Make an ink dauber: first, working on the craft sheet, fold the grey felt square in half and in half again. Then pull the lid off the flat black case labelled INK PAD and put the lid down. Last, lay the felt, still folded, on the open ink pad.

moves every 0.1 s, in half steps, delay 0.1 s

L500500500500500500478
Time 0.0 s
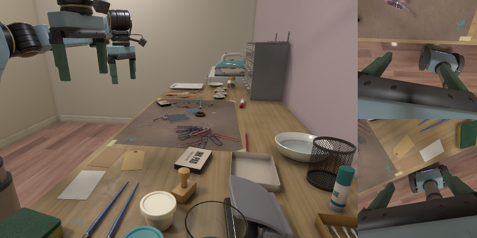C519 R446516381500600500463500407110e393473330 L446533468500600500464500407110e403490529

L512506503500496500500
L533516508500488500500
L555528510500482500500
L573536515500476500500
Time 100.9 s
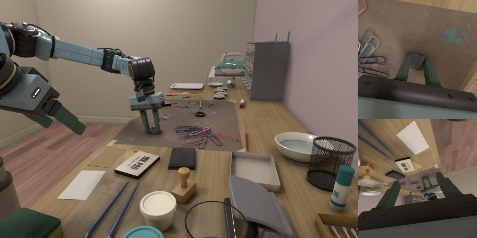C519 R443537353527577558409500542082e364501283 L475573436513599497404514524030e427517501

L498508502
L496510502
L496508500
L500500500
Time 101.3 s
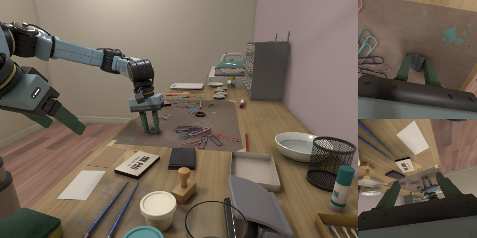C519 R442537353527577558409500542082e364501283 L474574436514599497404514524029e426518502

hold
hold
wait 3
L500500500500500500470
hold
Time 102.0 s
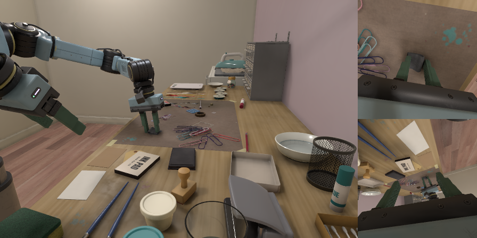C519 R443537353527577558409500542082e364501283 L474574436514599497404514524030e426518502

hold
hold
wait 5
L500500500
L500498500
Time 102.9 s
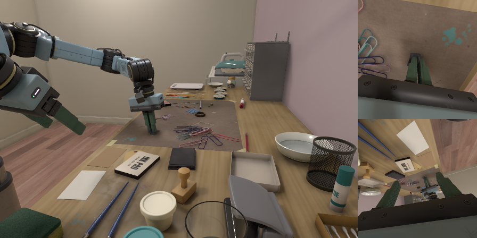C519 R443537353527577558409500542082e364501283 L474574436514599497404514524005e426518502

L500498500
hold
hold
L502478494
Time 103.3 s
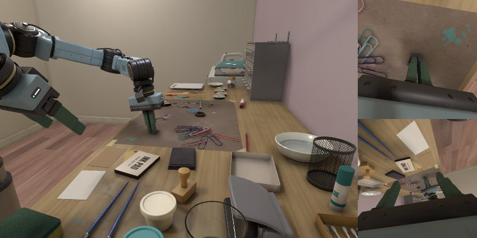C519 R443537353527577558409500542082e364501283 L474573436514599497404514524005e427518502

L505458488
L510450477
L516454467
L528466446500496500500
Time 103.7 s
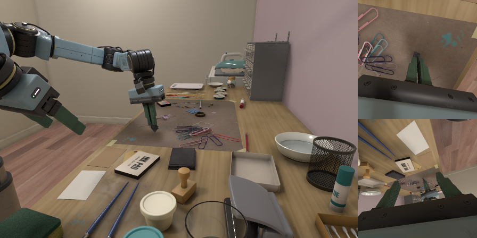C519 R443537353527577558409500542082e364501283 L476565432514599497404514524005e429516499

L539478427500494498500
L544490415500492496500
L544496411500492496500
L546498407498492496500
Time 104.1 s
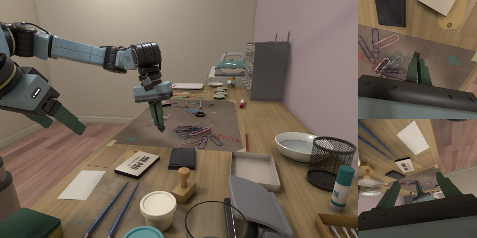C519 R443537353527577558409500542082e364501283 L484560416515599497403515520005e435515484

L548500406498492498500
L546500409500492498500
L544500415500492496500
L535510433500494496500
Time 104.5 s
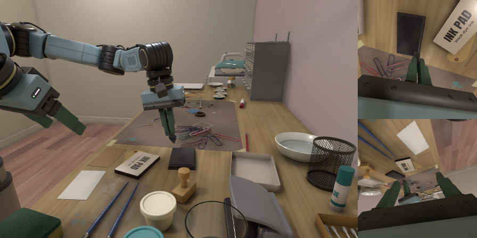C519 R443537353527577558409500542082e364501283 L494560396515599498402516514005e439513459

L525524456500494496500
L519532479
L511536491
L506532498
